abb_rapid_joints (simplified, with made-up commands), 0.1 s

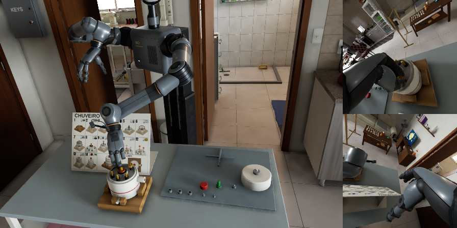R joints 92 48 -59 104 -111 94 -108, 505 24 1291, 0 0 -100, 100 0 0, 96, tips 17 -13 122, 29 106 123, 6 107 125, -18 107 121. L joints 64 57 -86 88 46 -77 115, 660 311 999, -1 0 -100, -55 -84 0, 9, tips 18 -34 123, 25 -58 124, 6 -62 125, -13 -40 61. Torso joints 806. Camera 1138 1143 1717, -63 -62 -48, -67 74 -8
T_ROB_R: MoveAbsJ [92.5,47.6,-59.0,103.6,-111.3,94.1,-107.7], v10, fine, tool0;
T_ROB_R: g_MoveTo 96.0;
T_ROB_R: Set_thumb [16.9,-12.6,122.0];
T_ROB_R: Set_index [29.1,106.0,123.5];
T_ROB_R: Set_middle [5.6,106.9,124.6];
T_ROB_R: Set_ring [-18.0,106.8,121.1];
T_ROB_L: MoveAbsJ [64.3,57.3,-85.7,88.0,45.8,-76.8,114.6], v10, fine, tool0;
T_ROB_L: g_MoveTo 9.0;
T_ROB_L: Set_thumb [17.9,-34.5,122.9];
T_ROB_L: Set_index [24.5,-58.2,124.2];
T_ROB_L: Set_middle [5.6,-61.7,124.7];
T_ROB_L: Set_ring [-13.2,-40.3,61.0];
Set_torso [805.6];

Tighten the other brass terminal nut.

T_ROB_R: MoveAbsJ [92.4,47.7,-59.1,103.7,-111.4,94.0,-107.6], v10, fine, tool0;
T_ROB_L: MoveAbsJ [62.0,66.2,-87.1,94.8,39.4,-56.8,95.1], v400, fine, tool0;
T_ROB_L: g_MoveTo 0.0;
T_ROB_L: Set_thumb [18.4,-47.4,118.4];
T_ROB_L: Set_index [23.7,-52.4,122.3];
T_ROB_L: Set_middle [5.6,-54.6,122.2];
T_ROB_L: Set_ring [-13.2,-40.3,58.9];
Set_torso [806.7];
